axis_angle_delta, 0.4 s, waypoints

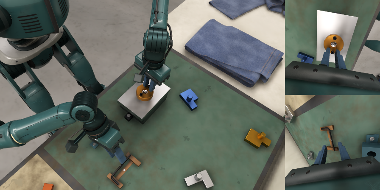R 579 -164 49, 50 0 -87, -87 0 -50, 36. L 508 80 93, 0 0 -100, -100 9 -1, 17. Base. Camera 739 -323 746, -29 46 -84, 78 62 7

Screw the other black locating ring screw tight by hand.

right position: 0.0 0.0 0.1
left position: 0.0 0.0 0.0; rotation: 0.00 0.00 1.00 24.2; gripper: 0.0
base: 0.0 0.0 0.0
